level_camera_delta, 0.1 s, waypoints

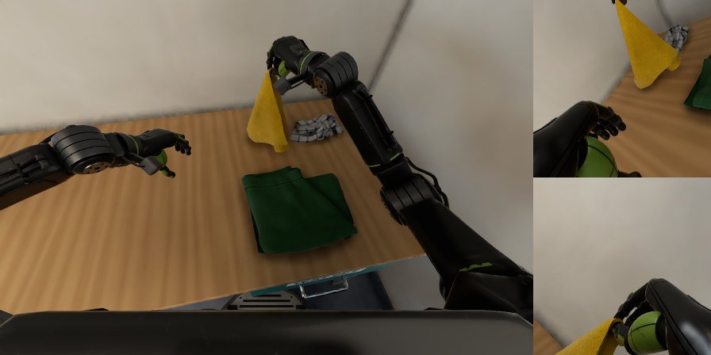R 19 280 561, -32 75 58, -37 -67 65, 0, tips 17 44 122, 20 58 125, 2 48 126, -13 47 122, -27 49 109. L -238 420 352, 5 99 16, -34 17 -92, 60, tips 15 -10 125, 21 -84 126, 4 -85 125, -12 -85 122, -27 -87 109. Base. Head 0 54. Camera 1389, 0 81 58, 100 0 0

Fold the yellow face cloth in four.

R501469496503510501500t502524488i500485494m503491494r500502500l500500500 L501500500498500500499t500501500i500500500m500500500r500500500l500500500 B500499500 E500497
